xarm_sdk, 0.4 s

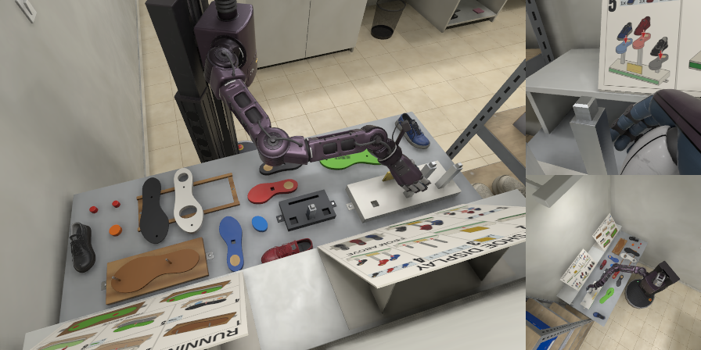R 706 -313 949, 64 38 -67, 50 -86 -1, 36, tips 13 15 105, 17 63 106, 4 64 105, -10 64 102, -23 66 92. Base. Camera 400 -833 1640, -17 51 -84, 97 25 -4
arm.set_servo_cartesian([705.7, -313.2, 949.3, -179.6, -47.6, 29.9])
arm.set_gripper_position(382)
arm.move_thumb(13.0, 14.6, 104.6)
arm.move_index(17.2, 63.3, 105.6)
arm.move_middle(3.6, 63.6, 105.3)
arm.move_ring(-10.4, 63.7, 102.0)
arm.move_little(-23.0, 65.9, 92.1)
base.move(0.0, 0.0, 0.0)

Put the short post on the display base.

arm.set_servo_cartesian([666.8, -335.8, 979.2, -179.6, -47.7, 29.9])
arm.set_gripper_position(381)
arm.move_thumb(13.2, 14.8, 104.6)
arm.move_index(17.1, 63.2, 105.6)
arm.move_middle(3.7, 63.1, 105.4)
arm.move_ring(-10.3, 63.8, 102.0)
arm.move_little(-23.1, 66.4, 91.3)
base.move(0.1, 0.2, 0.0)
